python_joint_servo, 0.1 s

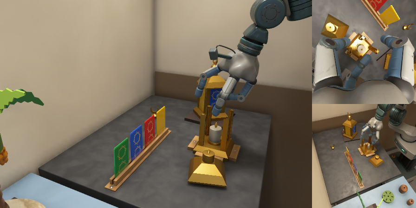R joints 61 -87 -13 127 10 49 108, 453 -41 157, 31 2 -95, 0 -100 -2, 156, tips 0 -62 157, 72 0 158, 0 113 147, 13 0 135. Torso joints 493. Base. Camera 332 645 414, 41 -84 -36, -90 -44 1
arm.servo_j([1.068, -1.525, -0.225, 2.215, 0.180, 0.847, 1.879])
arm.gripper.move(0.156)
arm.move_thumb(0.000, -0.062, 0.157)
arm.move_index(0.072, 0.000, 0.158)
arm.move_middle(0.000, 0.113, 0.147)
arm.move_ring(0.013, 0.000, 0.135)
torso.move(0.493)
base.move(0.000, 0.000, 0.000)

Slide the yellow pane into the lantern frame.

arm.servo_j([1.024, -1.429, -0.113, 2.133, 0.178, 0.761, 1.832])
arm.gripper.move(0.155)
arm.move_middle(0.000, 0.112, 0.147)
base.move(0.000, 0.000, 0.001)
